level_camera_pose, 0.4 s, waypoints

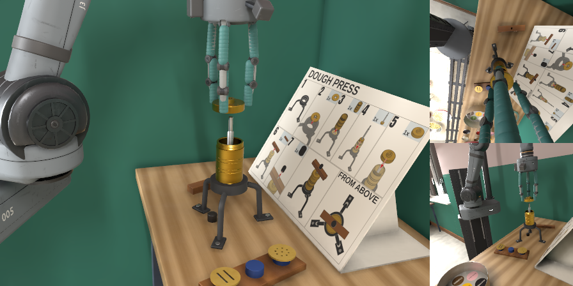R 27 187 745, 1 100 1, 25 -1 97, 58. Base. Camera 438, 0 34 94, 100 -1 0
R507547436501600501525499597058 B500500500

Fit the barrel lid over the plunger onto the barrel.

R508549436501600500524500597052
